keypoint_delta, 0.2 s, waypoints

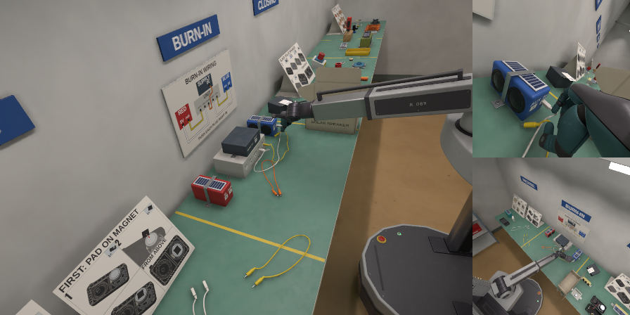R 142 721 1235, -22 95 23, 14 -20 97, 5, tips 17 30 104, 18 65 105, 6 36 87, -9 31 78, -18 32 70. Base. Camera 785, -9 58 81, 99 15 0

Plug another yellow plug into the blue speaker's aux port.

R479510491522504514522496522t500500500i500500500m500501500r500500500l500500500 B500499500
